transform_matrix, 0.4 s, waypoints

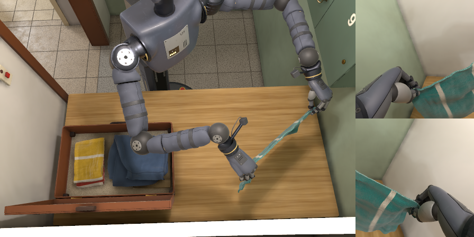R 683 -123 341, 33 5 -94, 94 2 33, 0, tips 15 42 124, 21 53 126, 4 49 126, -13 47 122, -27 49 109. L 678 254 340, 31 -32 -90, -95 -2 -32, 0, tips 15 -42 124, 22 -52 126, 3 -49 126, -13 -47 121, -28 -49 109. Base. Camera 662 -431 1402, -28 21 -94, 65 76 -2
right matrix: -0.032 0.944 0.329 0.683 0.998 0.015 0.054 -0.123 0.046 0.330 -0.943 0.341; gripper: 0.000; thumb: 0.015 0.042 0.124; index: 0.021 0.053 0.126; middle: 0.004 0.049 0.126; ring: -0.013 0.047 0.122; little: -0.027 0.049 0.109
left matrix: -0.088 -0.946 0.312 0.678 -0.948 -0.016 -0.318 0.254 0.306 -0.324 -0.895 0.340; gripper: 0.000; thumb: 0.015 -0.042 0.124; index: 0.022 -0.052 0.126; middle: 0.003 -0.049 0.126; ring: -0.013 -0.047 0.121; little: -0.028 -0.049 0.109
base: 0.000 0.000 0.000

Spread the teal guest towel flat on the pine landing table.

right matrix: -0.034 0.939 0.343 0.686 0.998 0.015 0.059 -0.123 0.050 0.345 -0.937 0.363; thumb: 0.022 0.085 0.097; index: 0.018 0.026 0.112; middle: 0.006 0.034 0.118
left matrix: -0.094 -0.940 0.328 0.684 -0.950 -0.014 -0.312 0.255 0.298 -0.341 -0.892 0.362; gripper: 0.001; thumb: 0.022 -0.086 0.096; index: 0.018 -0.027 0.112; middle: 0.006 -0.035 0.117
base: 0.000 0.000 0.001
